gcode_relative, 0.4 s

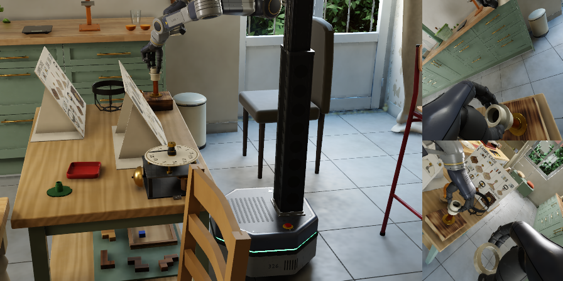R 413 -158 1092, 0 0 -100, 94 34 0, 53, tips 15 10 124, 23 78 125, 6 78 125, -10 43 56, -22 42 50. L 506 37 969, 0 1 -100, -44 90 1, 32, tips 16 -24 124, 24 -71 125, 7 -70 124, -10 -42 56, -22 -42 51. Base. Camera 577 2427 1576, -12 -92 -36, -99 13 1

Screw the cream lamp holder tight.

T1 G91 G1 X0.0 Y0.0 Z0.0 A0.0 B0.0 C0.0 S37.9
T2 G91 G1 X0.6 Y-0.8 Z0.1 A-0.2 B-0.3 C-34.3 S16.9
T2 M100 (thumb) -1.3 1.1 0.8
